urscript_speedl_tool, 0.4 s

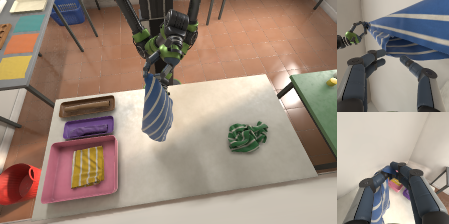R -81 461 375, -70 22 -68, -71 -26 65, 0, tips 0 -5 145, 12 2 148, -12 2 147. L -36 827 492, 8 -67 -74, 7 75 -66, 30, tips 0 24 146, 12 -23 146, -12 -23 146. Base. Camera 1057, -1 90 44, 100 1 0

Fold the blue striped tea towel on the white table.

speedl(in_tool([-0.001, 0.003, 0.000, 0.01, -0.01, -0.02]), a=5) # right
rq_move(255) # right
set_thumb([0.000, 0.000, 0.000]) # right
set_index([0.000, 0.000, 0.000]) # right
set_middle([0.000, 0.000, 0.000]) # right
speedl(in_tool([-0.002, 0.002, -0.001, -0.05, 0.01, -0.09]), a=5) # left
rq_move(193) # left
set_thumb([0.000, 0.000, 0.000]) # left
set_index([0.000, 0.000, 0.000]) # left
set_middle([0.000, 0.000, 0.000]) # left
set_base([0.000, 0.000, 0.000])
